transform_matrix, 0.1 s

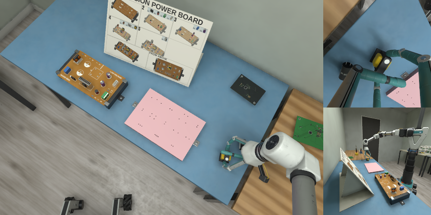R 370 -651 37, 8 21 -97, 30 93 22, 62, tips 0 54 154, 26 14 200, -25 14 200. Base. Camera 235 -357 983, 34 -4 -94, -3 -100 3
matrix: -0.952 0.298 0.077 0.370 0.307 0.928 0.211 -0.651 -0.009 0.225 -0.974 0.037; gripper: 0.062; thumb: 0.000 0.054 0.154; index: 0.026 0.014 0.200; middle: -0.025 0.014 0.200
base: 0.000 0.000 0.000

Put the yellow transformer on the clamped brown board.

matrix: -0.951 0.298 0.079 0.371 0.308 0.928 0.212 -0.651 -0.010 0.225 -0.974 0.054; gripper: 0.047; index: 0.018 0.013 0.198; middle: -0.018 0.014 0.198
